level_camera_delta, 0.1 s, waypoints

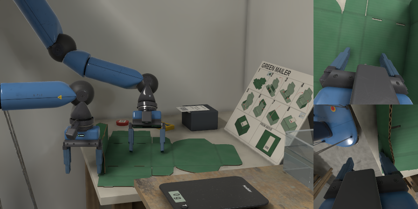R -211 507 1320, 0 100 0, 100 0 1, 80. L -32 509 1510, 0 86 -50, -100 0 1, 91. Base. Camera 1379, 0 23 97, 100 0 0

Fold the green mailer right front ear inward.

R525500505500500493501 L497512498501499500503 B500500500
